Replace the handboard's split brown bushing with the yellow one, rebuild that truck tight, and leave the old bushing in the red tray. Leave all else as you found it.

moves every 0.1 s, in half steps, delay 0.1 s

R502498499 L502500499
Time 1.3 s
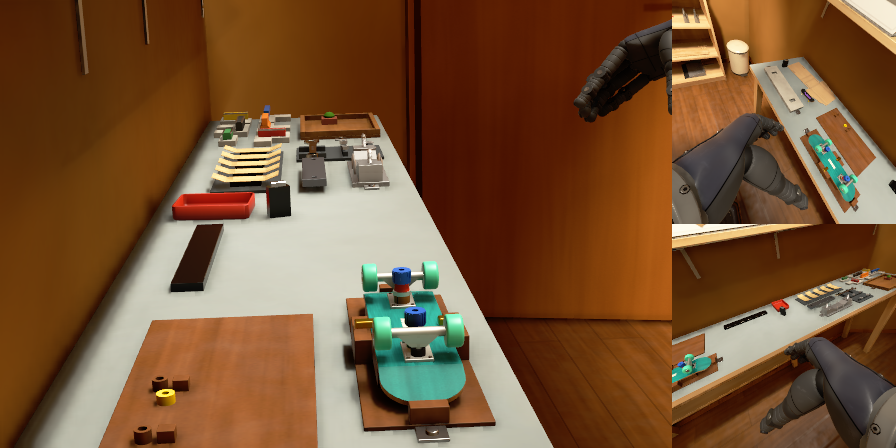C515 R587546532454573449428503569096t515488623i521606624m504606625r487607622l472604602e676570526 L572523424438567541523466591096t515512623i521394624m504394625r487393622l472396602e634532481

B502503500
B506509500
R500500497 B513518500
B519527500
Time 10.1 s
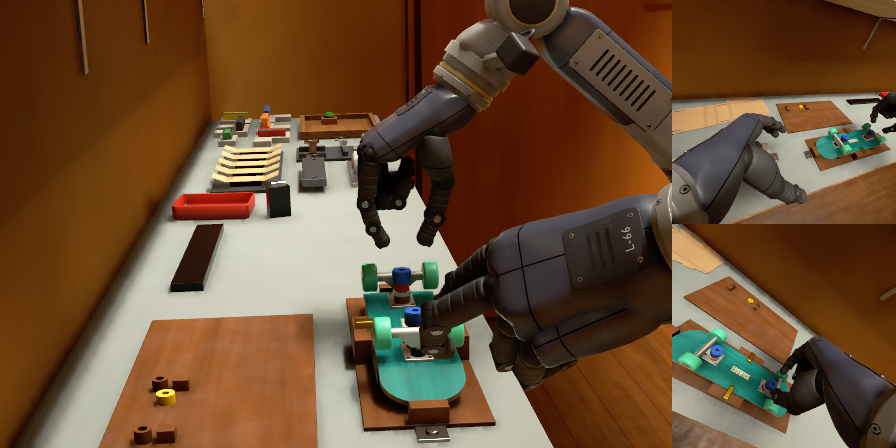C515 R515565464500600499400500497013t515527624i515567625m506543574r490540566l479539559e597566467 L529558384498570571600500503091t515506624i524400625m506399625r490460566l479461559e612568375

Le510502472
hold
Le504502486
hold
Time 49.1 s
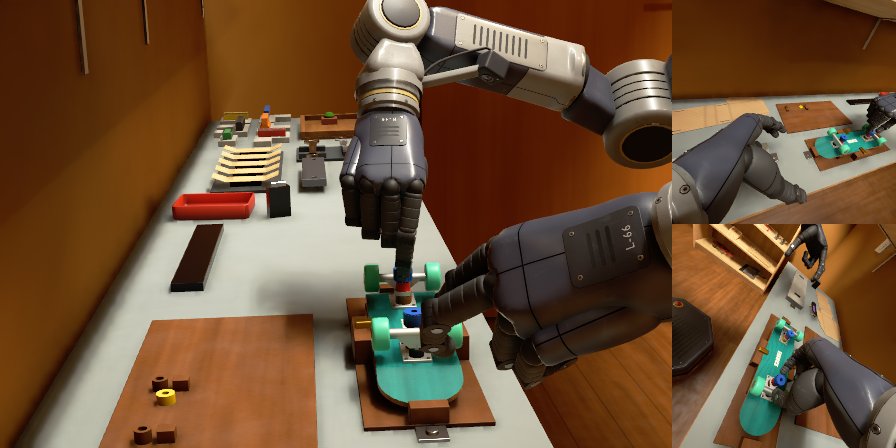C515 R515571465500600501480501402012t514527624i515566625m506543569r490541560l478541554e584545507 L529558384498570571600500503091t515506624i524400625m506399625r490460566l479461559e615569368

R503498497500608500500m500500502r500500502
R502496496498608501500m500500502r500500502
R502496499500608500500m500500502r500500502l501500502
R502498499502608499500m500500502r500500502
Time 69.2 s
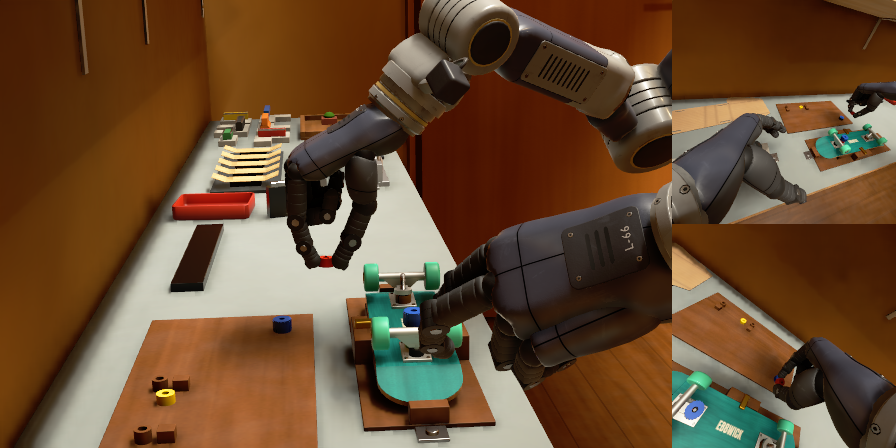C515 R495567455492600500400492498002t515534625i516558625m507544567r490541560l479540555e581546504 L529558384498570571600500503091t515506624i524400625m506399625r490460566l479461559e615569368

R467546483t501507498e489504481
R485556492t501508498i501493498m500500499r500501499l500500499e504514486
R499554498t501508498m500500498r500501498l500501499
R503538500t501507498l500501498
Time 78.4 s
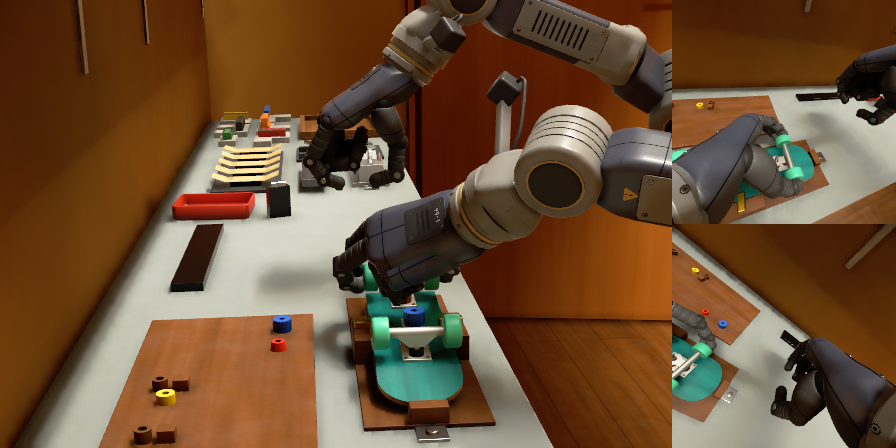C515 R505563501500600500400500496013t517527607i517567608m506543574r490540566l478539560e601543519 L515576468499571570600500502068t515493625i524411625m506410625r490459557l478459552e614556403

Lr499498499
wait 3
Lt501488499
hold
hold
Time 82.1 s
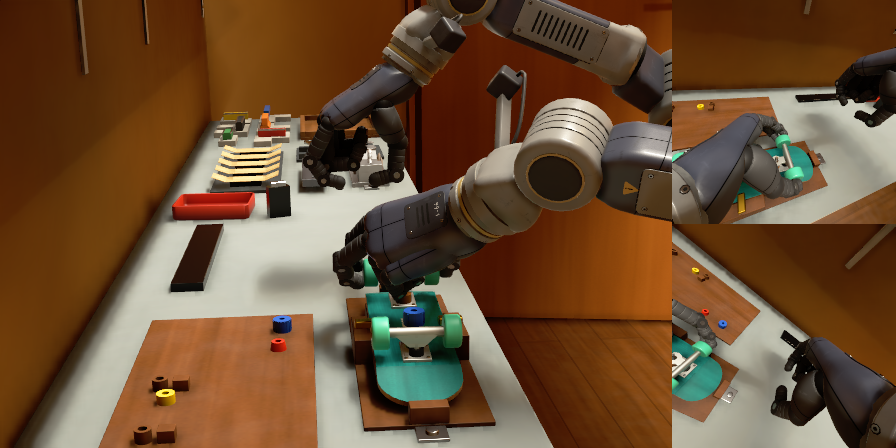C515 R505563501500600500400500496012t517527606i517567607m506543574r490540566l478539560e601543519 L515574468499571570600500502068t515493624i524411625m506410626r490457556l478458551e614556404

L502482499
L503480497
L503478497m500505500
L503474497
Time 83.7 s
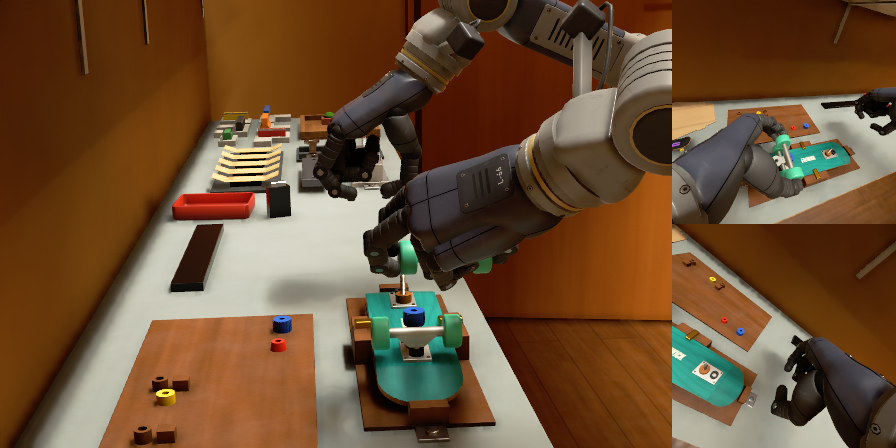C515 R509564489500600500400500496012t517528606i517566608m506543574r490540566l478539560e601545517 L522560427498571571600500502068t515493625i524411625m506410625r490457556l478458551e616564387

R526508408 L520496398e502518438
R523508417 L519494399500500500500e501504486
R517514435 L519494399e494494526
R513524454 L518496405e486498512
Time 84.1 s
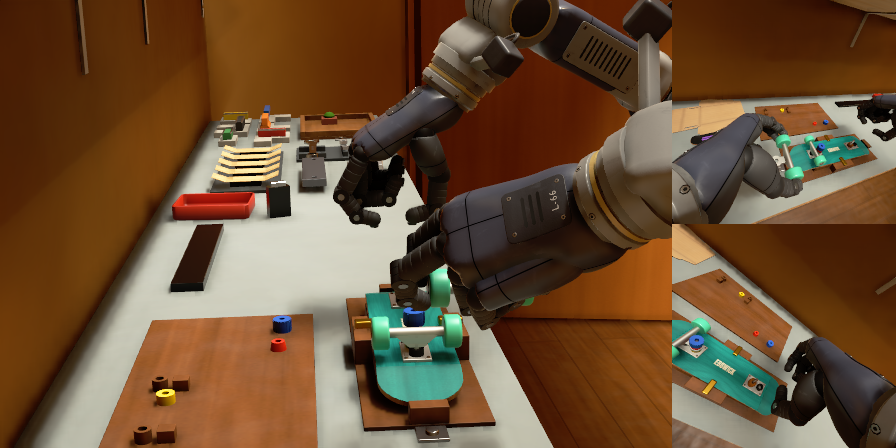C515 R514566469500600500400500496012t517528606i517566608m506543574r490540566l478539560e598549512 L526558404498570571600500503068t515493625i524411625m506410625r490457556l478458551e616568377

R509526477 L517498419e484506482
R505522490 L515498432
R502512496 L511498451
R502502499 L506500471
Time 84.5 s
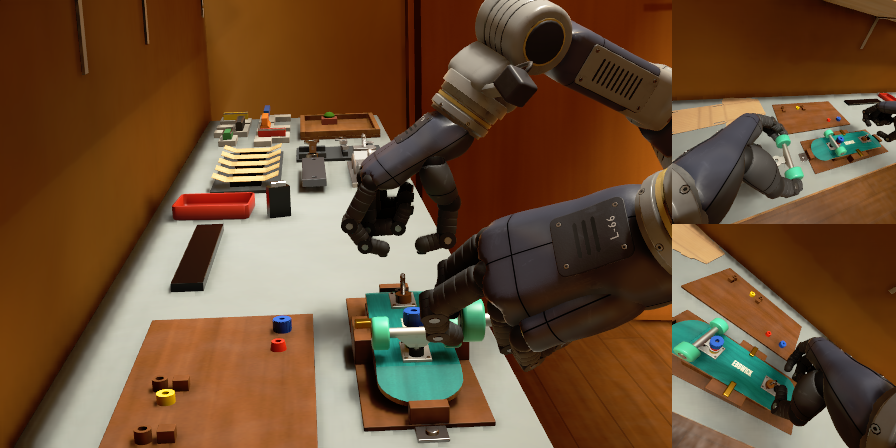C515 R515572465500600500400500496012t517528606i517566608m506543574r490540566l478539560e599552508 L529558387498571571600500503068t515493625i524411625m506410625r490457556l478458551e613568376

L502500487
hold
Lt502488500
L503500500
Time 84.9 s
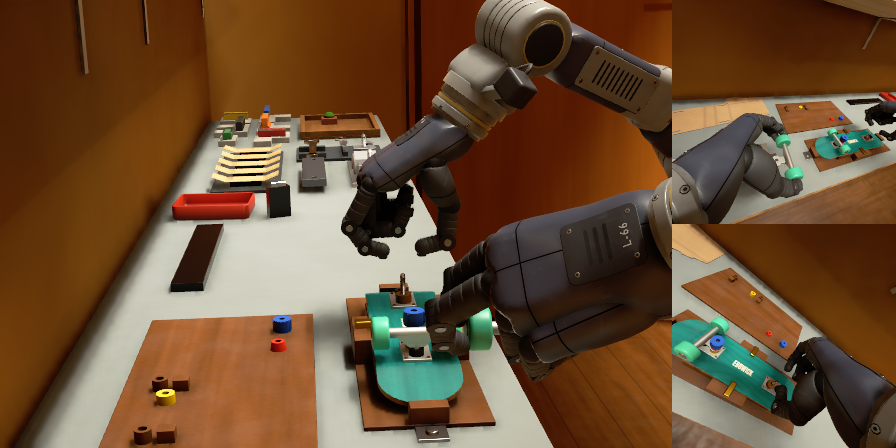C515 R515572465500600500400500496012t517528606i517566608m506543574r490540566l478539560e599553508 L529558384498571571600500503068t515493625i524411625m506410625r490457556l478458551e613569372

hold
hold
Lt500488500
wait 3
Lt500488499
hold
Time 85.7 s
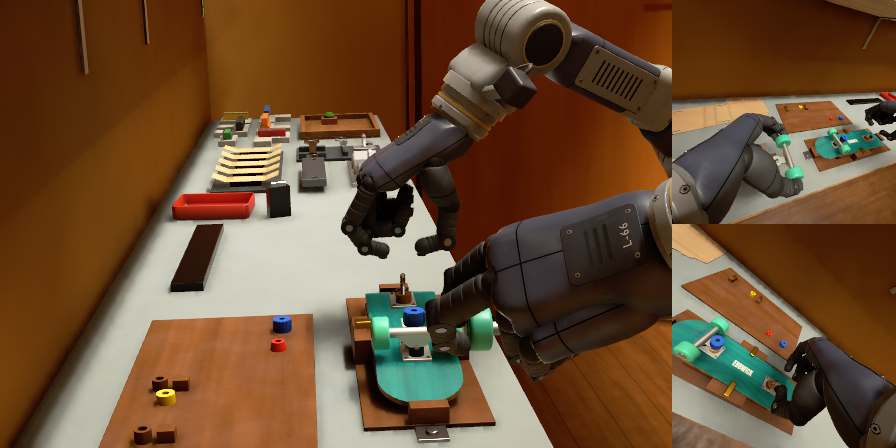C515 R515572465500600500400500496012t517528606i517566608m506543574r490540566l478539560e599553508 L529558385498571571600500503068t516493625i524411625m506410625r490457556l478458551e613569373

hold
hold
hold
hold
Lt501488500
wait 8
R502508499
R500520500500502500500
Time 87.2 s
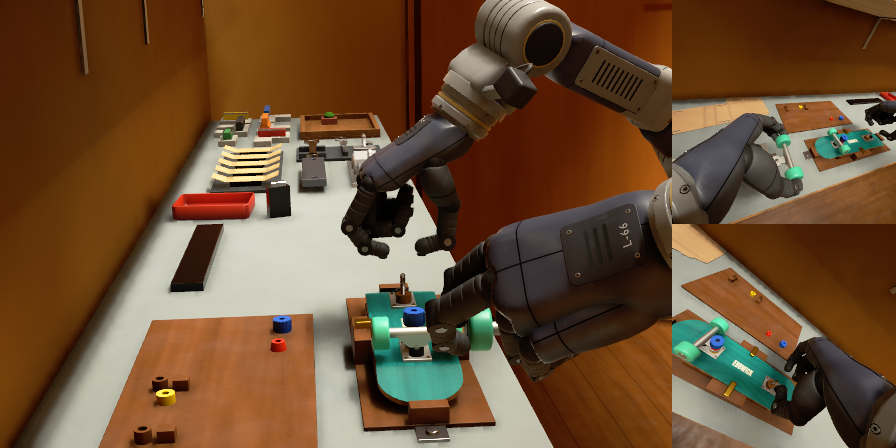C515 R515572465500600500400500496012t517528606i517566608m506543574r490540566l478539560e599553508 L529558385498571571600500503068t515493624i524411625m506410625r490457556l478458551e613569373

R500532500
R502538499500502500500
R502534499
R502526499
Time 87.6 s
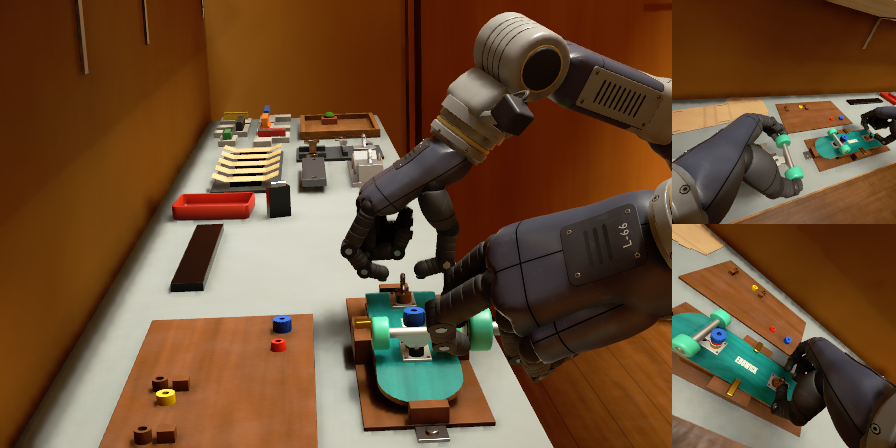C515 R515578465500600500400500497012t517528606i517566608m506543574r490540566l478539560e602555506 L529558385498571571600500503068t515493624i524411625m506410625r490457556l478458551e613569373

R502516499
R501510502
hold
hold
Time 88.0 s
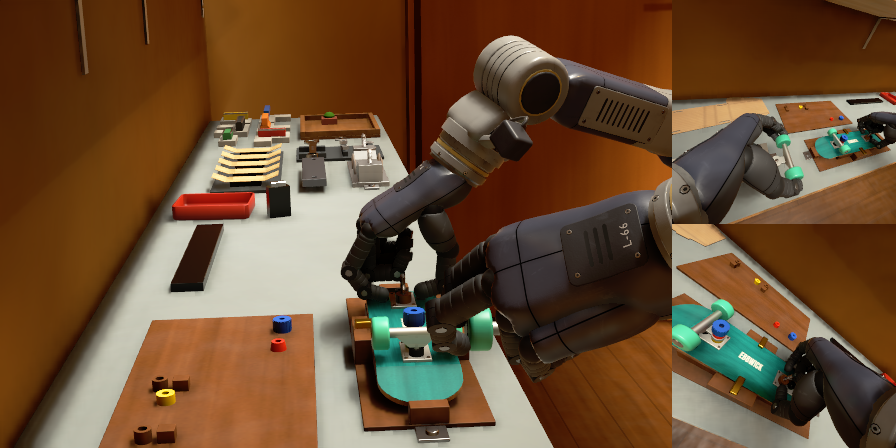C515 R515583465500600500400500498012t517528606i517566608m506543574r490540566l478539560e604557504 L529558385498571571600500503068t515493624i524411625m506410625r490457556l478458551e613569373

Rt501504500i501496500
Ri501495500
hold
Rt500503500i500495500
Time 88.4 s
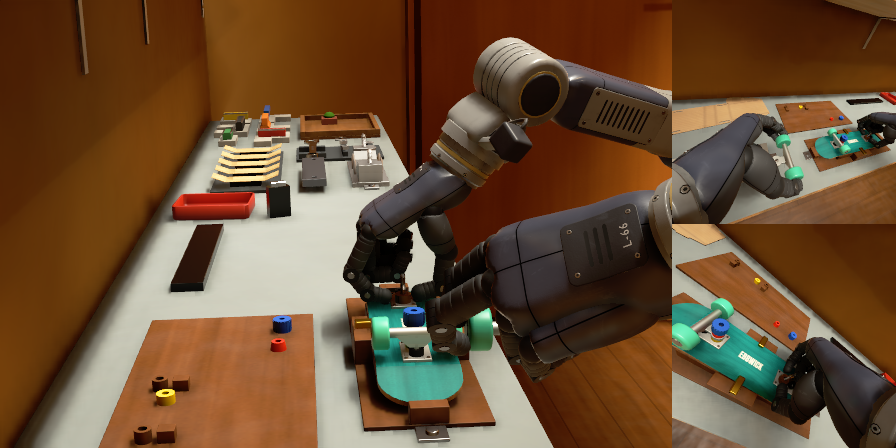C515 R515583465500600500400500498007t518531606i518562608m506543574r490540566l478539560e605557504 L529558385498571571600500503068t515493624i524411625m506410625r490457556l478458551e613569373

Ri499500500
Rt500499500i500499499
Rt500499499i501497498m500500499r500500499l501500499
Rt500501499i501495498m500500497r500500497l501500497
Rt501504498i501495498
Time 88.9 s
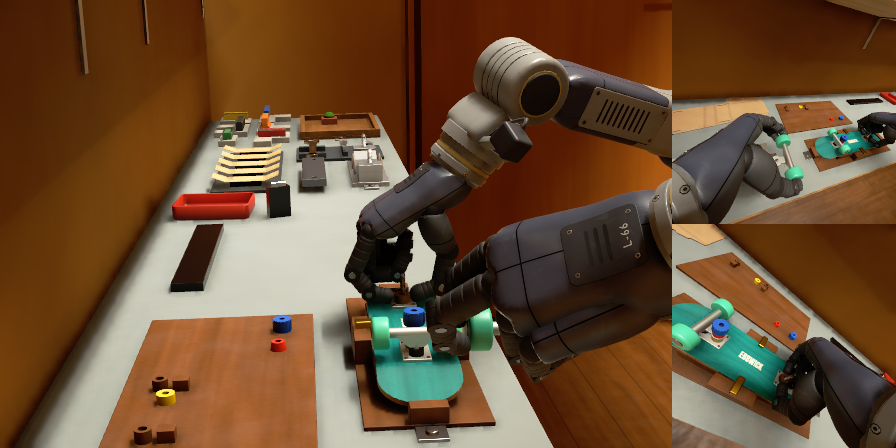C515 R515583465500600500400500498006t518531606i518561607m506543574r490540566l478539560e605557504 L529558385498571571600500503068t515493624i524411625m506410625r490457556l478458551e613569373

Ri500495499m500500497r500500497
Rt501505498i501495498m500500497r500500497l500500498
Rt500505499i501494498m500500497l501500498
Rm500500497r500500497l501501498
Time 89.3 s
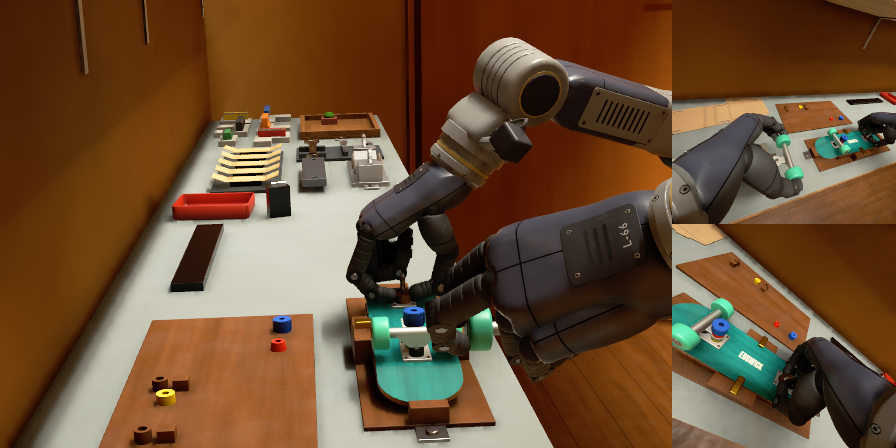C515 R515583465500600500400500498003t518533605i518559607m506543570r490540562l479539557e605557504 L529558385498571571600500503068t515493624i524411625m506410625r490457556l478458551e613569373

Rm500500497r500500497l501501498
Rt500505498m500500497l500500498
Ri501494497m500500497r500501497l500500498
hold
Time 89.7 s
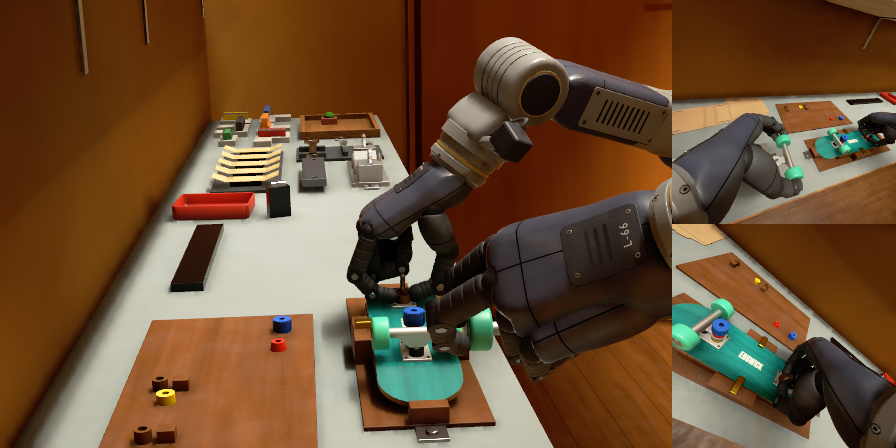C515 R515583465500600500400500498003t518533606i519559607m506543566r490540559l479540554e605557504 L529558385498571571600500503068t515493624i524411625m506410625r490457556l478458551e613569373

Rm500501498l500501498
hold
Rr499501499 Lm499505500
hold
hold
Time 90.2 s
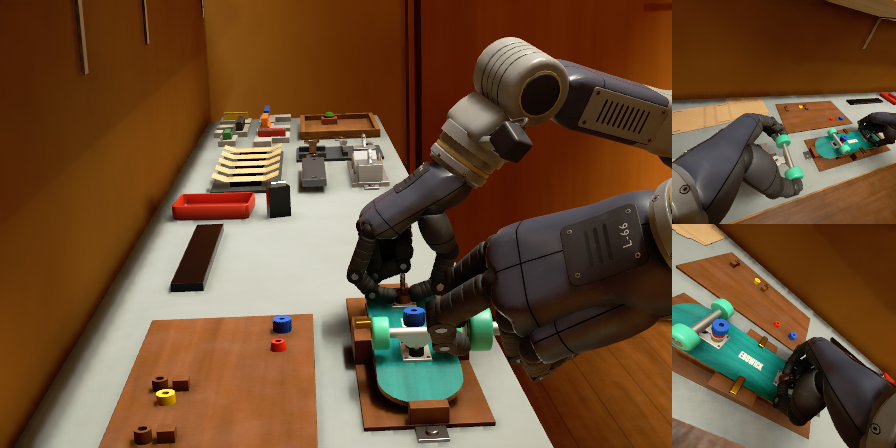C515 R515583465500600500400500498003t517533606i519559607m506544564r490542557l479541551e605557504 L529558385498571571600500503068t515493624i524411625m506410625r490457556l478458551e613569373

Rm500501499r500501499l500501500
hold
hold
hold
Lt500488500
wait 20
Lm500505500
hold
hold
hold
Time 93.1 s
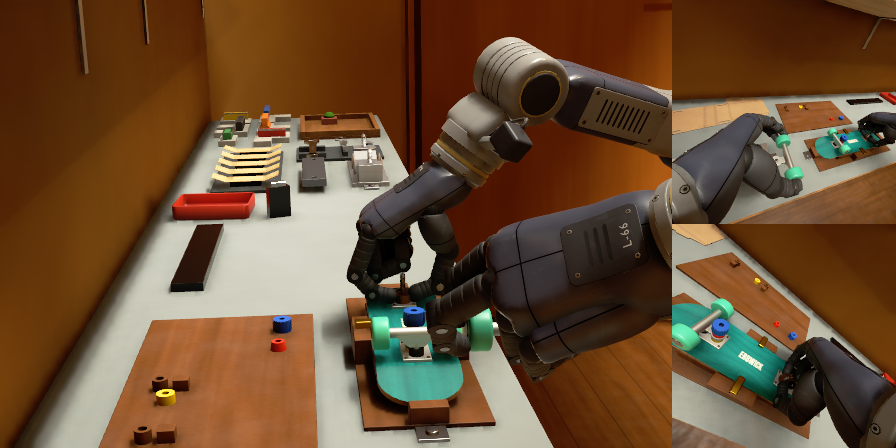C515 R515583465500600500400500498003t517533606i519559607m506545563r490543556l478542551e604557504 L529558385498571571600500503068t515493624i524411625m506410626r490457556l478458551e613569373

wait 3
R502494499 Lt501488499
R502488499
R502484499
R503482500 Lt501488500i499507501
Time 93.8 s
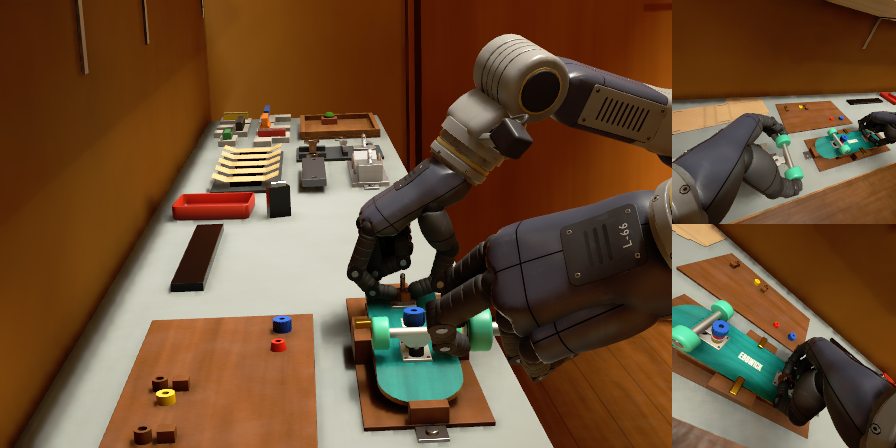C515 R515582465500600500400500498003t517533606i519558607m506545563r490543556l478542551e604557504 L529558385498571571600500503068t515493624i524411625m506410626r490457556l478458551e613569373

R503482500
R502484499
R502484499 Li500507500
R502484499t501502499i500496498
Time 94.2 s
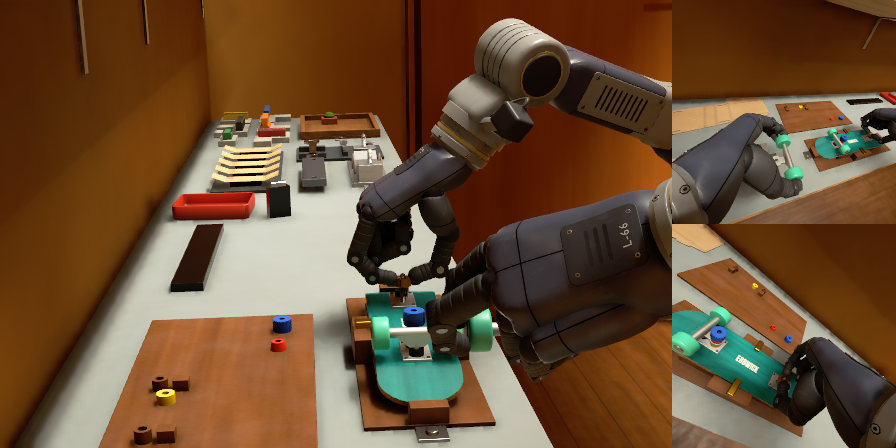C515 R515578465500600500400500498003t517533606i519558607m506545563r490543556l478542551e602556505 L529558385498571571600500503068t515493624i524410626m506410626r490457556l478458551e613569373

R502484499i500496499m500499502r500500501l501499501e489490509
R500482500m500499503r500500502l501499502e488488510 Lm500505499
R501474502e485488510
R497468503m500500502r500499502
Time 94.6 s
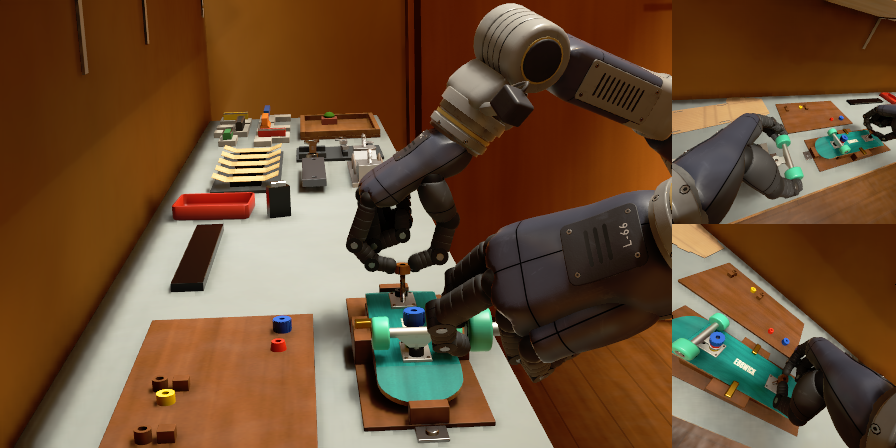C515 R515575465500600500400500498003t518533606i518558608m506544564r490542557l479541552e600554507 L529558385498571571600500503068t515493624i524411626m506410626r490457556l478458551e613569373

R485474510500502500500
R470486521500504500500
R455498531500506500500 Lm500505500
R442504540501506502500
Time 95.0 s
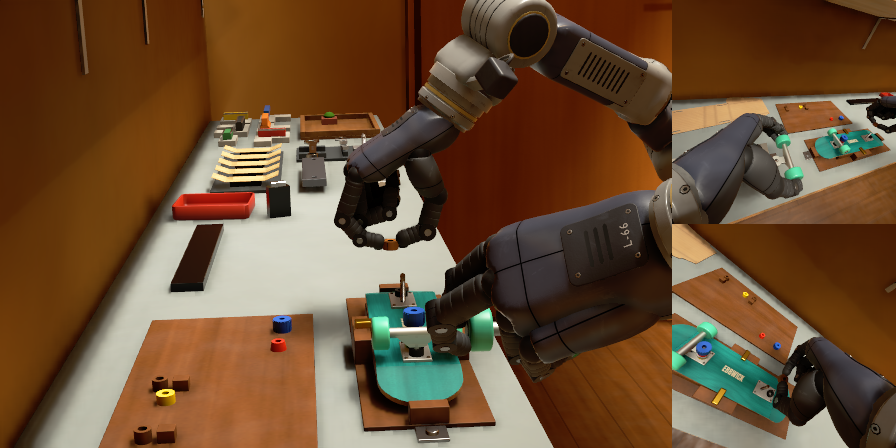C515 R511570467500600500400500499003t518533606i518558608m506544566r490541559l479541553e596551509 L529558385498571571600500503068t515494624i524411626m506410625r490457556l478458551e613569373

R430504547501506502500
R421506552500508500500i501496498l500500501e458466510
R420508554500508500500t500503499i501495497e456464507
R420508554500508503500m500500499r500501499l500500499e456466501
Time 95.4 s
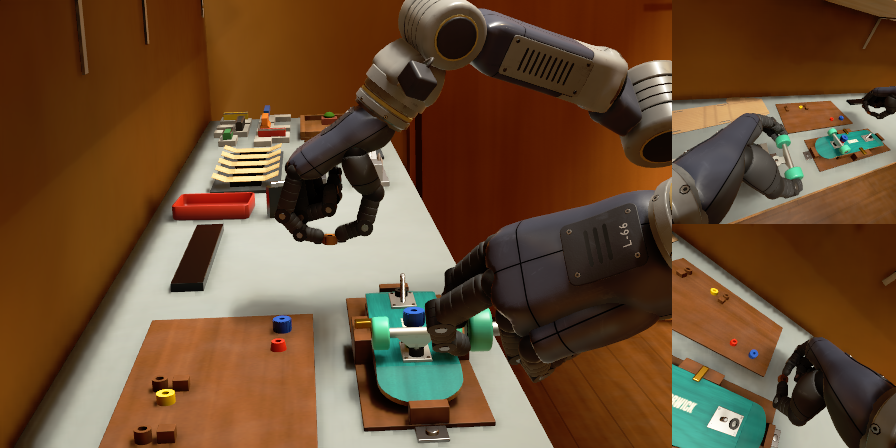C515 R495571478501600500400501504003t518533606i518558608m506544566r490541559l479541553e587545511 L529558385498571571600500503068t515494624i524411626m506410625r490457556l478458551e613569373

R420508554500508503500t500504498i501494497m500500498r500501498
R421510555501508502500t501505498i501494497l500501498
R422512554501508502500t501506497i501493496m500501498r500501498
R424510550501508502500l500501499
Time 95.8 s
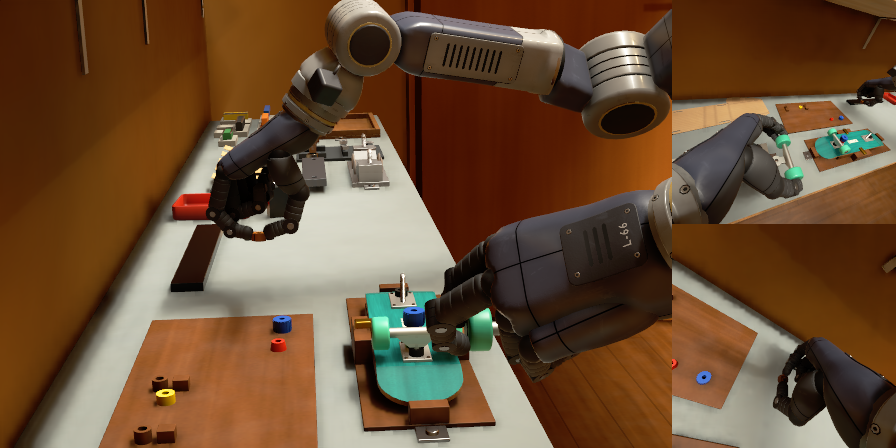C515 R477573490501600500401501510003t517533607i518558608m506544564r490542558l478541552e577537510 L529558385498571571600500503068t515494624i524411626m506410625r490457556l478458551e613568374

R434508543501508502500
R449506536501506502500m500500499
R466504524
R481502514500502503500
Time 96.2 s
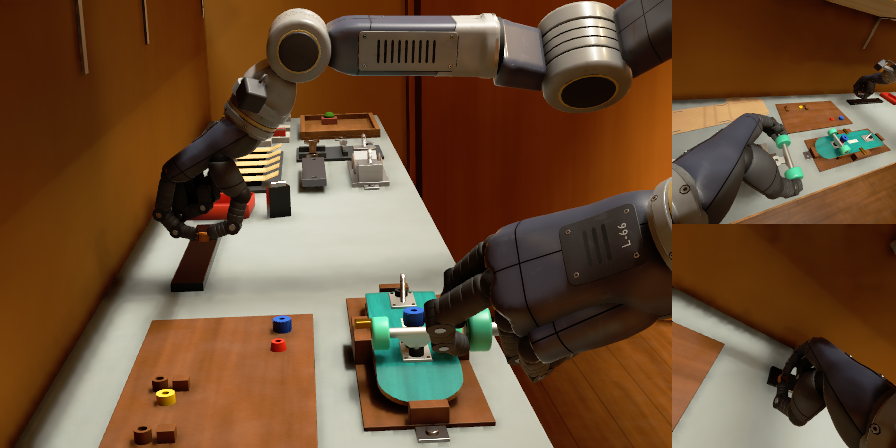C515 R462576500501600500401501516003t517533606i518558608m506545563r490543556l478542551e566529504 L529558385498571571600500503068t515494624i524411626m506410625r490457556l478458551e613568374

Rt501505498i501494497
R501500502t501503499i501496498
Rt501502499i501497498m500499502r500499501l501499501
Rm500499503r500499502
